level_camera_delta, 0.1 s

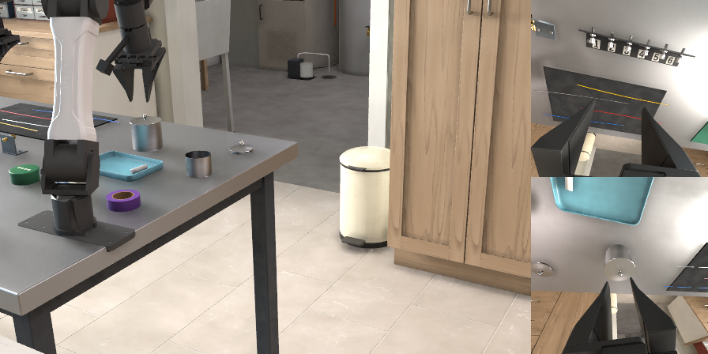R -276 350 1461, 4 96 29, -98 -1 19, 34. L -685 330 1650, 5 100 4, -84 2 54, 75. Camera 471, -1 35 94, 100 3 0

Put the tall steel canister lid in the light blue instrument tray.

R497504507501499500500 L500500500
